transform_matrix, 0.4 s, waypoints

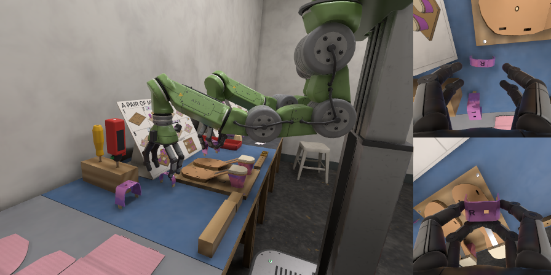R 416 70 89, 1 0 -100, -47 -88 0, 56, tips 18 -35 146, 18 37 146, -18 5 140, -18 -5 140. L 489 312 66, 0 0 -100, -99 11 0, 72, tips 18 44 147, 18 -44 146, -18 -44 146, -18 44 146. Base. Camera 107 835 347, 39 -88 -26, -91 -42 4
right matrix: 0.884 -0.468 0.007 0.416 -0.468 -0.884 -0.002 0.070 0.007 -0.001 -1.000 0.089; gripper: 0.056; thumb: 0.018 -0.035 0.146; index: 0.018 0.037 0.146; middle: -0.018 0.005 0.140; ring: -0.018 -0.005 0.140
left matrix: -0.109 -0.994 -0.003 0.489 -0.994 0.109 0.004 0.312 -0.004 0.003 -1.000 0.066; gripper: 0.072; thumb: 0.018 0.044 0.147; index: 0.018 -0.044 0.146; middle: -0.018 -0.044 0.146; ring: -0.018 0.044 0.146
base: 0.000 0.000 0.000

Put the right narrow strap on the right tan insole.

right matrix: 1.000 -0.009 0.009 0.384 -0.009 -1.000 -0.001 0.092 0.009 0.001 -1.000 0.079; gripper: 0.041; thumb: 0.018 0.002 0.132; index: 0.018 -0.015 0.123; middle: -0.018 -0.017 0.125; ring: -0.018 0.018 0.126
left matrix: -0.109 -0.994 -0.002 0.489 -0.994 0.109 0.004 0.312 -0.004 0.002 -1.000 0.066; ring: -0.018 0.044 0.147
